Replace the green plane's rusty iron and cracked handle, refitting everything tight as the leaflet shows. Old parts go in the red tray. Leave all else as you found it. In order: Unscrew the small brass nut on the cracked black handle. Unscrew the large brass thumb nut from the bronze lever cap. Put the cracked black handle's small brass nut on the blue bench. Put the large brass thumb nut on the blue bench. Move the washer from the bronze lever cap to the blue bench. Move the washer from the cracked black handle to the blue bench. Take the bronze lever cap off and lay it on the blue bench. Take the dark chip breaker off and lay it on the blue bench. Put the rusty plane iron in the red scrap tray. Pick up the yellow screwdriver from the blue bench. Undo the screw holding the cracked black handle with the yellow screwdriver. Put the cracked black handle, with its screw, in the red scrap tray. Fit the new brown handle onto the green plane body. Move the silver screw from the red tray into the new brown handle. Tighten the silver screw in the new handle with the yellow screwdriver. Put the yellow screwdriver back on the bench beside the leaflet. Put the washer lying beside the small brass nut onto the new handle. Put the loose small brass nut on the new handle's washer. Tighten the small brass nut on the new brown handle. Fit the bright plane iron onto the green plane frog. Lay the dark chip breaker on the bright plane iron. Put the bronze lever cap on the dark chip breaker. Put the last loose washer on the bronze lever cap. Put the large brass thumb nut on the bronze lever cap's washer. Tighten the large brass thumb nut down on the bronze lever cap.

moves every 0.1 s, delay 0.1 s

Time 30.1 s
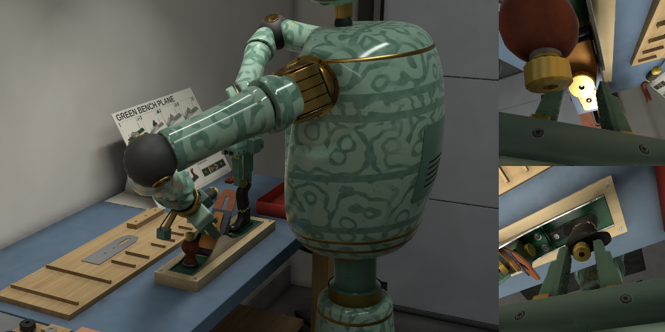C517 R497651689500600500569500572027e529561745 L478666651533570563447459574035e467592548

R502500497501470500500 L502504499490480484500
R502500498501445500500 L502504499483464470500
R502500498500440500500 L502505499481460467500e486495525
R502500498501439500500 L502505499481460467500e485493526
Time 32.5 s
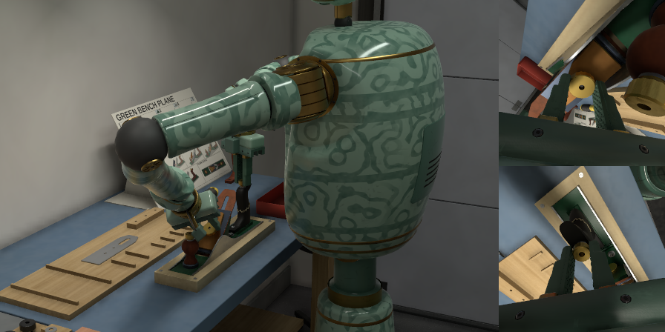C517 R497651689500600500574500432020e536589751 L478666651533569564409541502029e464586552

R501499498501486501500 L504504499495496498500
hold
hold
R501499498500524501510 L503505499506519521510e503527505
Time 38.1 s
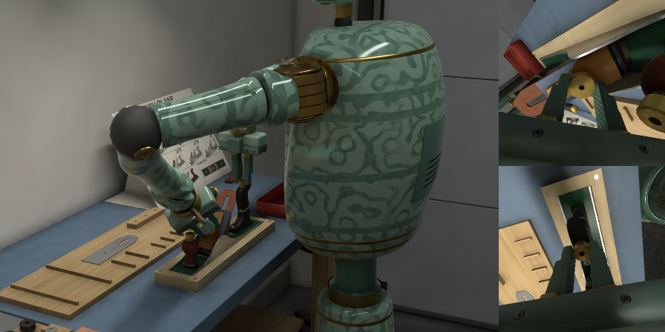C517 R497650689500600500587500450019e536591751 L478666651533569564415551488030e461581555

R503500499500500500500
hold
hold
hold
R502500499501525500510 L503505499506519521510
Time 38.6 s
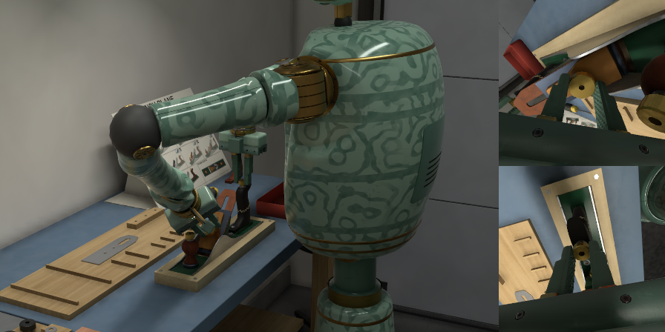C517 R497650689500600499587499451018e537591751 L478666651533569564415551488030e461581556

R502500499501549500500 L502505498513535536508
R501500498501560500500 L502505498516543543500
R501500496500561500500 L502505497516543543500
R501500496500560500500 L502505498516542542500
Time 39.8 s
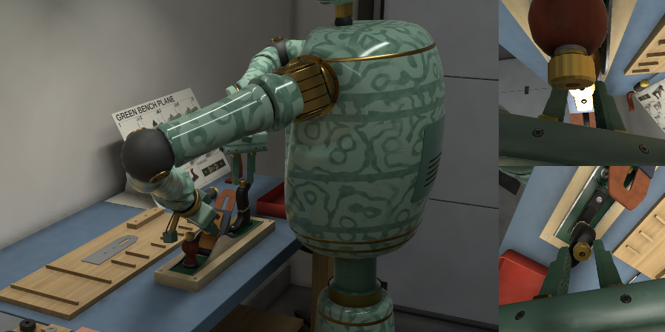C517 R497650689500600500403500476029e533577750 L478666651533570563420485558029e466590549

R502500497500560500500 L502504498481462468500
R502500497500561500500 L503504499481463469500e485494527
R502500497500561500500 L503504499484470474510e485494529
R502501498500561500500 L503504499496498501509e493508518
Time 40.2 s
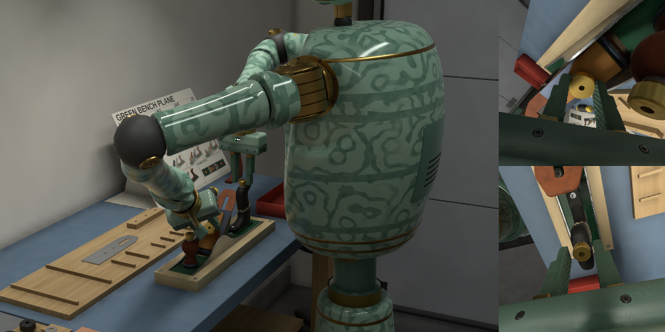C517 R497650689500600500419500558029e531571749 L478666651533570564410544498029e463585553

R503501497500561500500 L502505498509528529500
R502501497500561500500 L502506496515542542500
R502500496500561500500 L501505496517544544500
R502501497499562500500e498502498 L501505498517544543500
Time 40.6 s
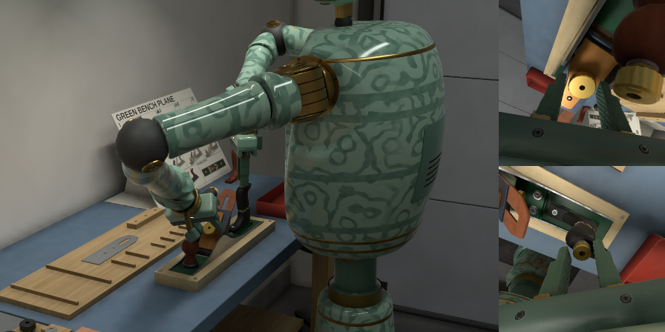C517 R497650689500600501490499600029e530566747 L478666651533570563406516532038e464586552

R502501498499561500500 L502505499517543542500
R503501498500561499500 L502505499517542542500
R502500497500554500472 L502504498515537537462
R502501496501514500500 L502504497503510512500
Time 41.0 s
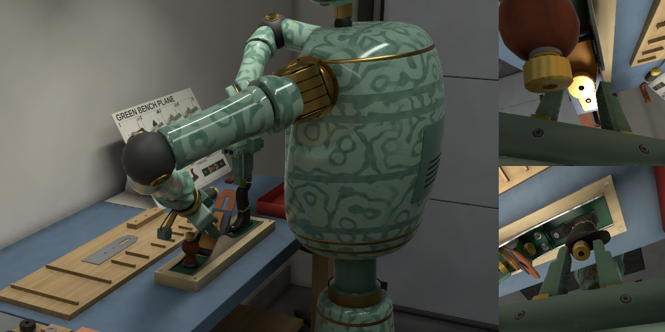C517 R497650689500600500569500572029e529560745 L478666652533571563446459574035e467591549

R502501497501469500500 L502504498490481485500
R502501498501445500500 L502504498483464470500
R502501498501440501500 L502504498482461468500
R502501498501439501500 L502504498481461468500e487496524
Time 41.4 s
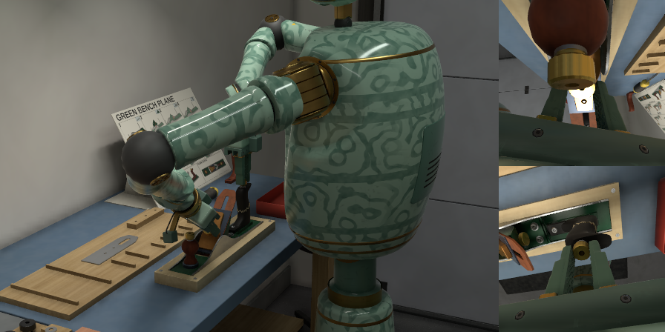C517 R497650689500600500534500594020e529561746 L478666652533570563419486557030e467591549

R501501497501440500500e503529507 L502504498481463469500e486494526
R501501497501440500500 L503504498481464469500e485493527
R501501497501439501500 L503504498484469473510e486495527
R501501497501439501500 L503504498496497500508e493507517
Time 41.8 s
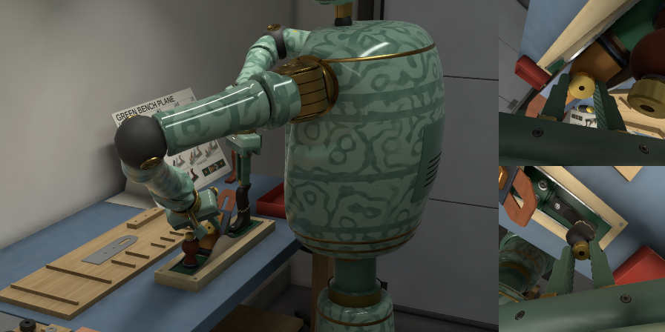C517 R497650689500600500451500587020e530568748 L478666651533570563410543499030e463585552

R501500497501440501500 L501505498509526528500e501522508
R501500497501440501500 L501506497516541541500e505530503
R501500497501440501500 L501505497517543543500
R502500497501440501500 L502505497517543543500
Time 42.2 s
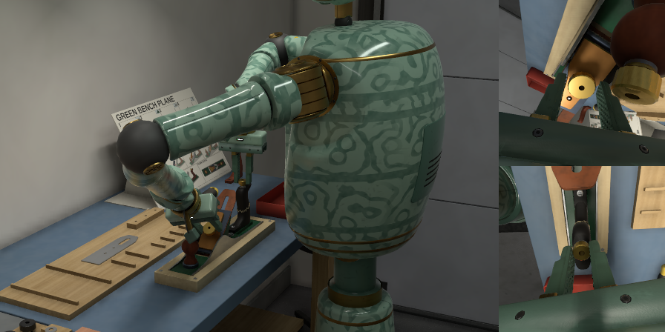C517 R497650689500600500402500519020e532574750 L478666652533570563407515532038e464587551

R502500497501440501500 L502504498517543542500
R502500497501440501500 L502504498517542542500
R502500497501440501500 L502504498515537537462
R502500497501440501500 L502505498503510512500
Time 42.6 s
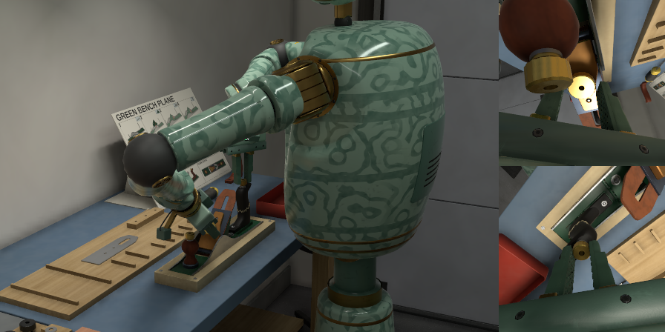C517 R497650689500600500422501438020e533578750 L478666651533570563446459574038e467592548

R502500497500439501500 L502505498490481485500
R502500497500439500500 L502505498483465471500
R502500498501440500500 L502505498482462468500e486497524
R502500498501440500500 L502505498481462468500
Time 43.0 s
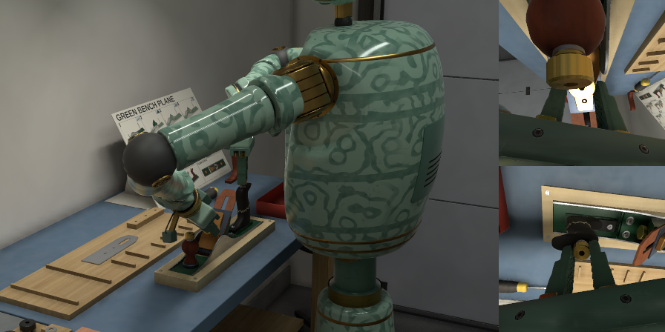C517 R497650689500600500497500400020e534583751 L478666651533570564421484559031e467592548

R502500498501440501500 L502505498481464469500
R502500498501440501500 L503505499482465471500
R502500498501444501500e503521496 L503505499483468473500e485494528
R502500498501464500500 L504504499489481484500e486495527
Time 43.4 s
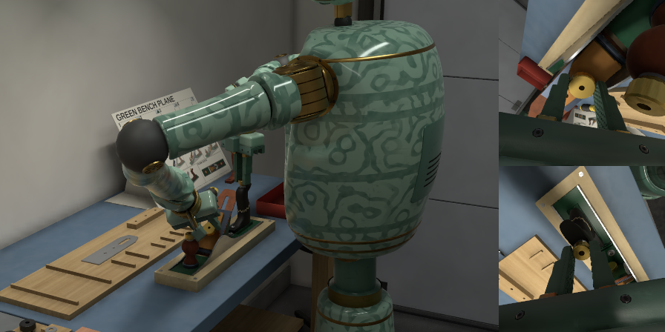C517 R497650689500600500574500432020e535588751 L478666651533569564409541502031e464586551

R502500499501486500500 Le491504521
hold
L504504499499505506500
R502500499501500501500
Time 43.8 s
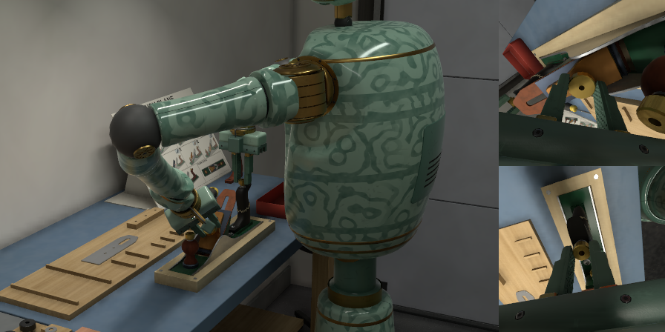C517 R497650689500600500587500450020e536591751 L478666651533569564416552487031e461581556

hold
hold
R503500499500500500500
hold
hold
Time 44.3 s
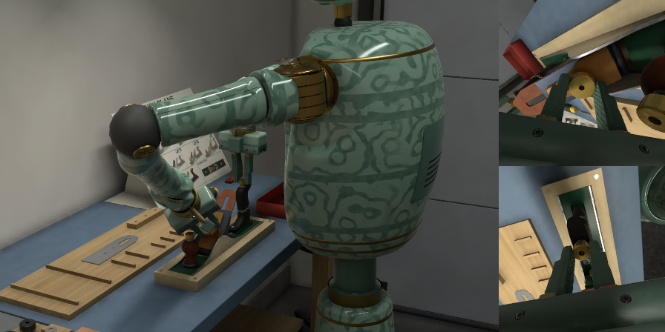C517 R497650689500600499587500451020e536591751 L478666651534570563416552487031e461581556

hold
R502500499502523500510 L503505499507520522510
R502500499501544500509 L503505499514536537507
R502500498501554500500 L502506498517544544500
R501500497500554500500 L501505497516543543500
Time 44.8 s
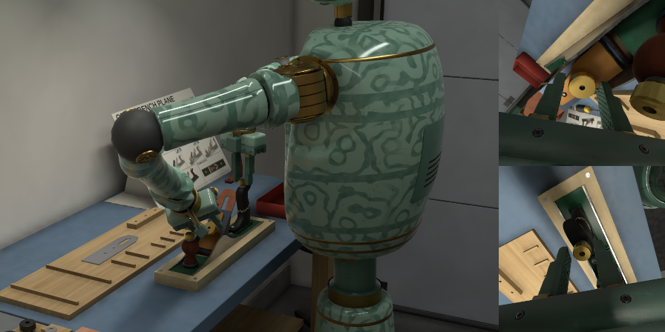C517 R497650689500600500569500428029e536589751 L478666652533570563407534511038e462584554

R501500497500554500500 L501505498517542542500
R501500497500554500500 L502505498517542542500
R502500497500554500500 L502504498517542541500
R502501497500553500500 L502504498514536536462
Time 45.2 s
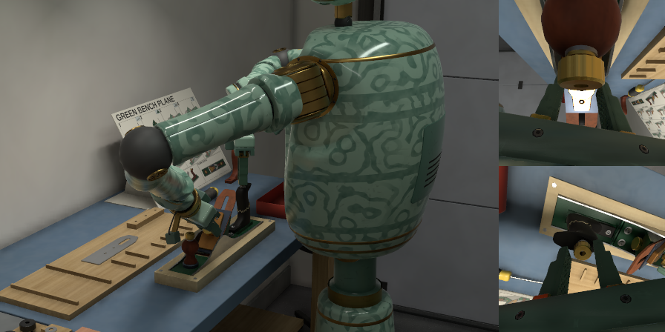C517 R497650689500600500499500400029e534584751 L478667651533570563426477564038e466590550

R502501497500553500500 L501504498502509511500
R502500497500553499500e497501497 L502505498490480485500
R502500498500553500500 L502505498483464470500
R502501497500554500500 L502505498481461467500
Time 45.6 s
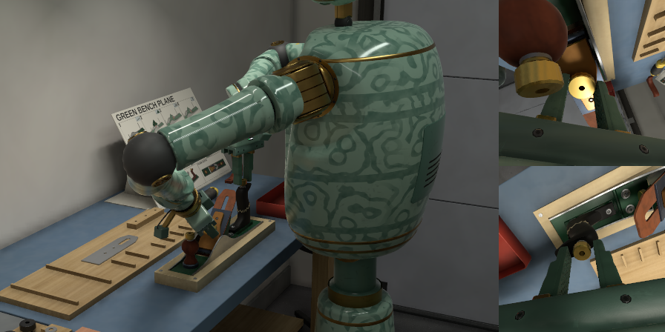C517 R497650689500600500430500429029e533579750 L478666651533570563440464571031e467591549

R502501497500554500500 L502505498481461467500
R501500497500547500471 L502505498481462468500
R502500498500510500500 L503504499481463469500e485493528
R502500498501472500500 L504504499483469473510e485493529
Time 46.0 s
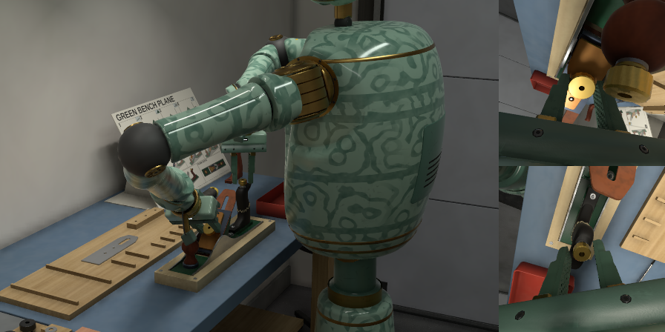C517 R497650689500600500400500495029e532575750 L478666651533569564406523523031e465587551

R502500498501451500500 L503505499495497500507e492506519
R502500498501446500500 L501505498508527528500e501523507
R501500498501445500500 L502505497515541541500
R502501498501446500500 L501505497517544544500
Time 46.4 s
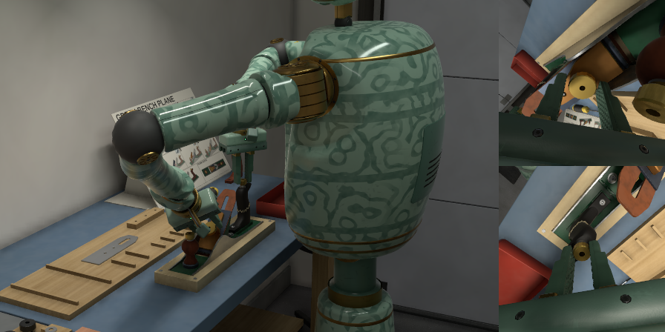C517 R497650689500600500417500444020e533578750 L478666652533570563407536509038e463584553

R502501498501447501500 L501505497517544543500
R501501498501447501500 L501505498517543543500
R501501498501446501500 L502505498517542542500
R501501498501446500500 L502504498515537536462
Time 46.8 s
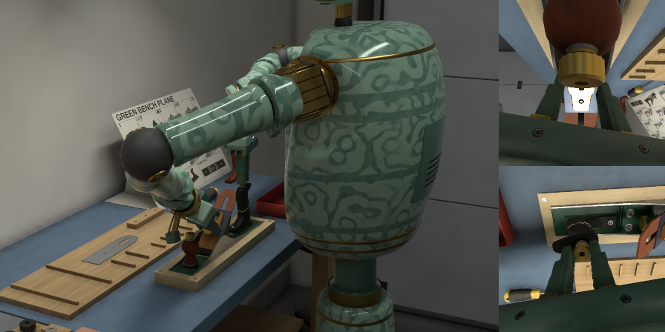C517 R497650689500600500480500402020e534583751 L478666651533570563426478563038e466590549

R501500498501447500500 L502504498503510512500
R501500498501447500500 L501504499490480485500
R501499498501447501500 L502505498483464470500
R501498498501450501500e503519497 L502505499481460466500
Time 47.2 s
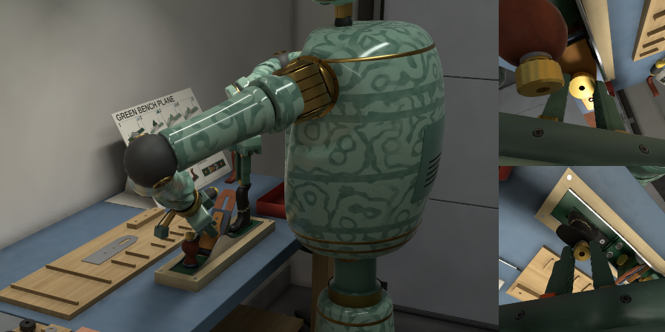C517 R497650689500600500553500415020e535587751 L478666651533570563440464571029e467592548

R501498497501468501500 L502505499481461467500e485495526
R501499497500487500500 L502505499481462468500e484494527
L503505499481464469500e485495528
L504505499483469474510e486495527
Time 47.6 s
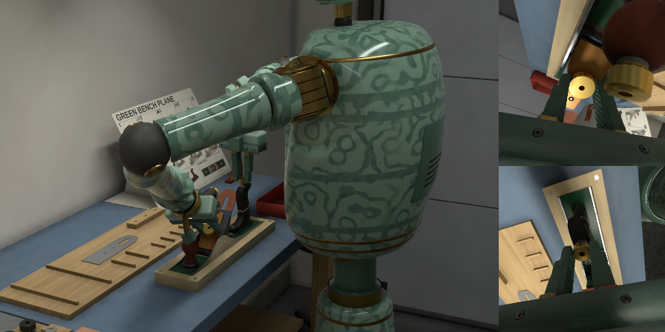C517 R497649689500600500587500450020e536590751 L478666651533570564406524523029e464587551

L503505499496497500509e493508519
L501505498509527528500e501523508
L501505497516542542500
L501505497517544544500
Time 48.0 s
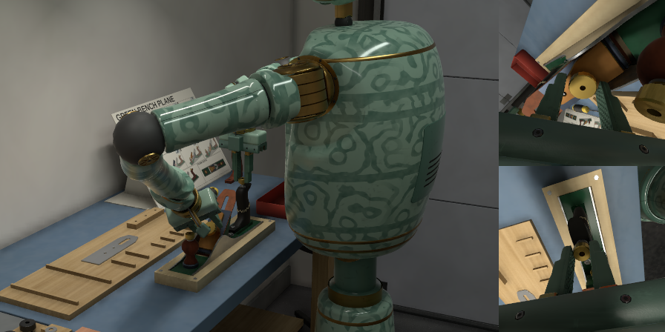C517 R497649689500600500587500450020e536590751 L478666652533570564407537508038e463585553

L502505498517543543500
R502500498 L502505498517543543500
L502504498517543542500
L501504498515537536462
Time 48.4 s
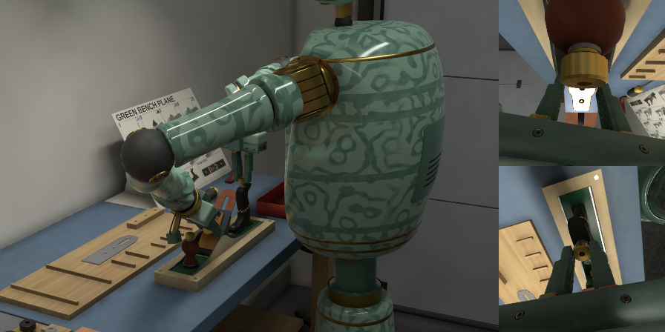C517 R497649689500600500587500450020e536590751 L478666651533570563426478563038e467591549

L502505498503510512500
L502505498490481486500
L502505498483465471500
L502505498482461467500
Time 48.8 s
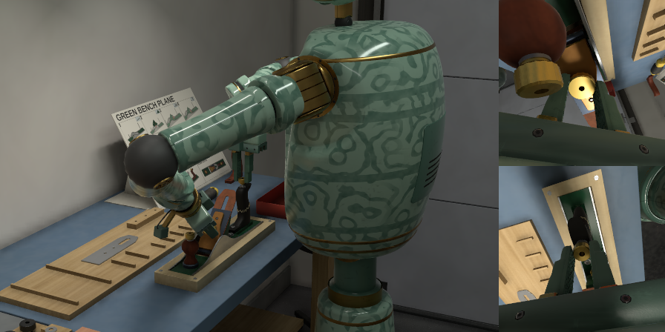C517 R497649689500600500587500450020e536590751 L478666651533570563441463572030e468592548

L502505499482462468500e485496525
L502505499481463469500
L503505499481464470500
L503504499483467472500e486495527
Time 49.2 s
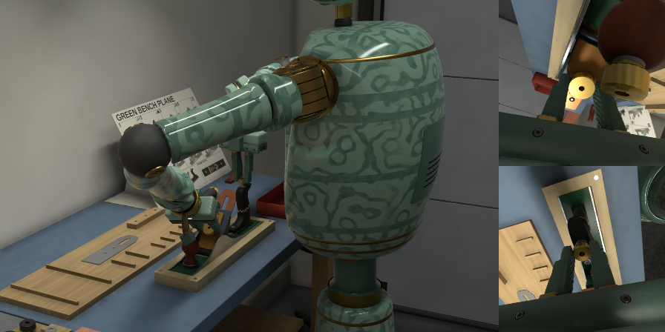C517 R497649689500600500587500450020e536590751 L478666651533570564406521526030e465587551

L504504499489480483500e488498525
Le492505520
L503504499499501504500
hold
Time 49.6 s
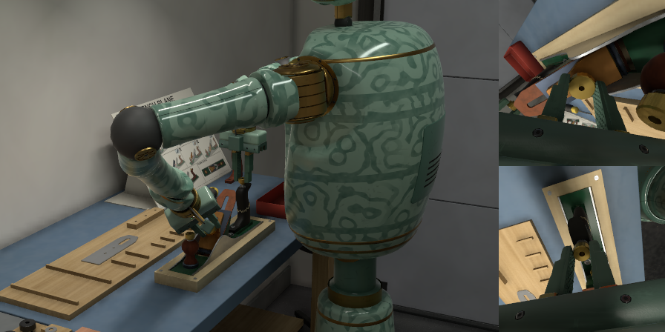C517 R497649689500600500587500450020e536590751 L478666651534570563415551488029e462581555

hold
R501492497 L503505499506519521510e502526506
R501484498501502500500 L502505499513534535508e505531501
R499483501501509500500 L502505498516541542500e505530503
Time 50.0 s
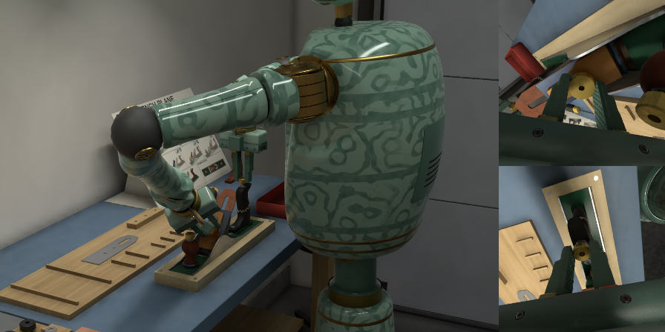C517 R497648689500600500587500450020e536589751 L478666651533570563411545497034e462583554

R497487505500519500500 L502504498517542542500
R495494510500534500500 L502504498516541541500
R493500514500547500500 L502505498516541541500
R492502517500553501500 L502505498516541540500
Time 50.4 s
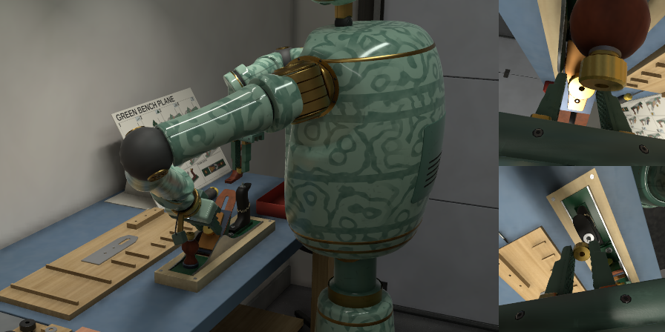C517 R496642692500600500570500428020e536583753 L478666651533570563416491554037e466590549

R492503518500554501500 L502504498514536535463
R493503517500553500500 L502504498503509511500
R493504516500553500500 L502504498490480485500
R494504515500553500500 L502504498483464470500
